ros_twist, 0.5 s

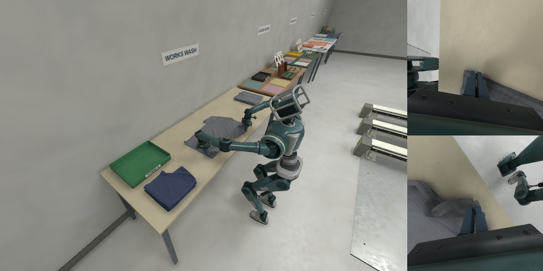R 411 -178 52, -1 -1 -100, -91 42 0, 6. L 513 340 39, -43 0 -90, 90 0 -43, 4. Base. Camera -132 1189 1110, 49 -61 -62, -79 -62 -2

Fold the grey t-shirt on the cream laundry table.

right_twist: {linear: {x: 0.050, y: -0.012, z: 0.084}, angular: {x: 0.02, y: 0.10, z: 0.38}}
right_gripper: {position: 0.007}
left_twist: {linear: {x: 0.000, y: 0.000, z: 0.000}, angular: {x: 0.00, y: 0.00, z: 0.00}}
left_gripper: {position: 0.006}
cmd_vel: {linear: {x: 0.000, y: 0.000}, angular: {z: 0.000}}
